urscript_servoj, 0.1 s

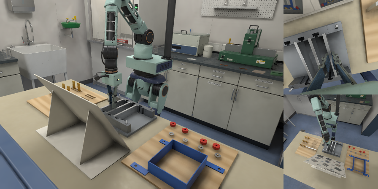R joints 0 43 24 109 -28 33 42, 472 157 53, 1 2 -100, 0 -100 -2, 9. Torso joints 438. Base. Camera 1093 862 521, -71 -58 -40, -64 77 3
servoj([-0.0052, 0.7441, 0.4104, 1.9077, -0.4886, 0.5775, 0.7345])
rq_move(238)
set_torso([0.438])
set_base([0.000, 0.000, 0.0000])

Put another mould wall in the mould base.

servoj([-0.0086, 0.7507, 0.4058, 1.9071, -0.4915, 0.5705, 0.7368])
rq_move(255)
set_base([0.000, 0.000, -0.0001])
